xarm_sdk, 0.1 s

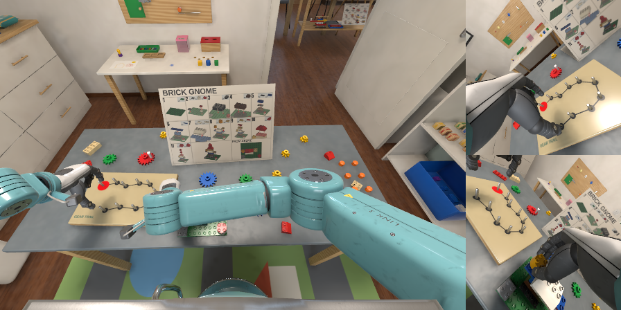R 365 169 108, 0 0 -100, 96 27 0, 24, tips 15 27 124, 24 67 125, 7 67 125. L 390 398 144, 0 1 -100, -99 -15 0, 49, tips 15 -3 124, 16 -90 125, 6 -43 74. Base. Head 0 52. Camera 139 0 630, 62 0 -78, 0 -100 0
right.set_servo_cartesian([365.5, 168.7, 107.5, 180.0, 0.0, 105.6])
right.set_gripper_position(217)
right.move_thumb(14.7, 27.4, 124.2)
right.move_index(23.7, 66.6, 125.2)
right.move_middle(6.7, 67.0, 124.7)
left.set_servo_cartesian([390.2, 398.3, 143.9, -180.0, 0.3, -81.6])
left.set_gripper_position(432)
left.move_thumb(15.1, -3.0, 124.3)
left.move_index(15.6, -90.3, 125.2)
left.move_middle(6.1, -43.3, 73.7)
base.move(0.0, 0.0, 0.0)
head.move(0.0, 51.6)

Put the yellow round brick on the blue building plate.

right.set_servo_cartesian([365.2, 167.4, 106.3, 180.0, -0.1, 105.4])
right.set_gripper_position(83)
right.move_thumb(16.5, 44.3, 119.8)
right.move_index(22.9, 57.4, 122.2)
right.move_middle(6.4, 58.7, 121.8)
left.set_servo_cartesian([390.1, 398.5, 143.7, -180.0, 0.3, -81.6])
left.set_gripper_position(434)
left.move_index(15.6, -90.7, 125.1)
left.move_middle(6.1, -43.3, 73.8)
